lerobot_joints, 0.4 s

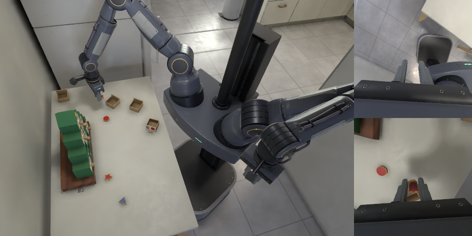R joints 47 33 6 104 -33 34 -9, 356 -471 79, 1 0 -100, -12 -99 0, 23. L joints -47 -31 -42 130 -41 80 18, 236 322 295, 0 0 -100, 0 -100 0, 25. Torso joints 588. Base. Camera 661 361 1012, -45 -41 -80, -73 68 7
{"right_j1.pos": 46.5, "right_j2.pos": 32.5, "right_j3.pos": 5.8, "right_j4.pos": 104.1, "right_j5.pos": -33.1, "right_j6.pos": 33.8, "right_j7.pos": -9.1, "right_grip.pos": 20, "left_j1.pos": -46.5, "left_j2.pos": -30.7, "left_j3.pos": -42.3, "left_j4.pos": 129.6, "left_j5.pos": -40.6, "left_j6.pos": 80.5, "left_j7.pos": 18.4, "left_grip.pos": 23, "t1.pos": 587.6, "forward.pos": 0.0, "left.pos": 0.0, "turn_left.pos": 0.0}

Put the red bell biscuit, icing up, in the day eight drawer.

{"right_j1.pos": 49.7, "right_j2.pos": 29.9, "right_j3.pos": 6.8, "right_j4.pos": 115.0, "right_j5.pos": -41.7, "right_j6.pos": 27.1, "right_j7.pos": -23.8, "right_grip.pos": 19, "left_j1.pos": -46.5, "left_j2.pos": -30.7, "left_j3.pos": -42.3, "left_j4.pos": 129.6, "left_j5.pos": -40.6, "left_j6.pos": 80.5, "left_j7.pos": 18.4, "left_grip.pos": 23, "t1.pos": 587.5, "forward.pos": 0.0, "left.pos": 0.0, "turn_left.pos": 0.0}
